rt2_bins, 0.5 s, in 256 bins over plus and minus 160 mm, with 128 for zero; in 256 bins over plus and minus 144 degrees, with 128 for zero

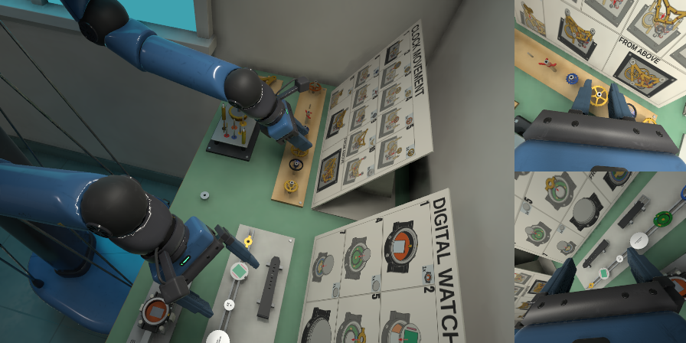R 468 -355 986, 60 -22 -77, -71 -59 -39, 94. L 652 3 927, 67 6 -74, 9 -100 0, 32. Base. Camera 478 -520 1520, 8 58 -81, 100 -6 5

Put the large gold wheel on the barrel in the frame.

0 128 128 128 128 128 128 0 128 128 118 128 128 128 206 128 128 128
